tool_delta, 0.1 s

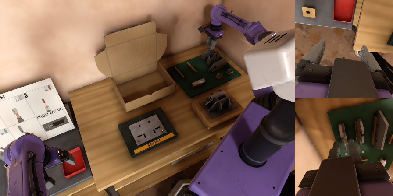R 353 763 983, 0 100 0, 45 0 -89, 27. L -350 695 238, -1 99 14, 92 -5 38, 94. Base. Camera 860, -3 79 61, 100 4 0

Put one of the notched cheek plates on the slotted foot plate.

R500498522500500500497 L500500500 B500500500
